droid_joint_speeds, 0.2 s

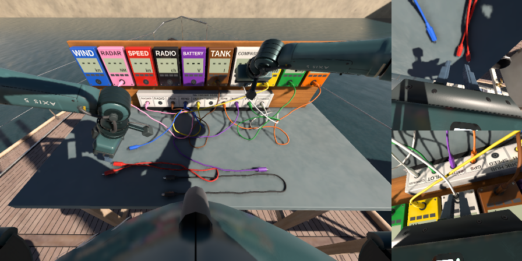R joints 109 37 -114 90 -114 54 -115, 649 -195 158, 68 -1 -73, 1 100 0, 13. L joints 116 44 -126 124 -92 90 -17, 368 265 70, 2 43 -90, -100 3 -1, 31. Torso joints 361. Base. Head 0 46. Camera 107 0 440, 70 0 -72, 0 -100 0

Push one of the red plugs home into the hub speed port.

[0.01, 0.00, 0.00, 0.01, -0.01, 0.01, 0.01, 1.00, -0.40, -0.69, -0.21, -0.28, -0.22, 0.23, 0.52, 0.72, 0.000, 0.000, 0.000, 0.00, 0.00, 0.00]
